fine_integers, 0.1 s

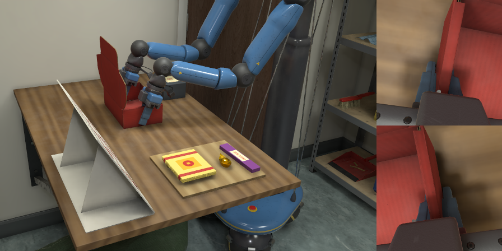R 650 -136 26, 38 0 -93, 2 -100 1, 12. L 641 104 22, 38 1 -93, 3 -100 0, 13. Base. Camera 1133 1492 738, -40 -80 -44, -90 42 5
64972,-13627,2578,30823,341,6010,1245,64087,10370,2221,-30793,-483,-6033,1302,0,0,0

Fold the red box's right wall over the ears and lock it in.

65160,-13676,2040,30906,296,6031,976,64008,10424,920,-30785,-493,-5980,346,-10,1,4
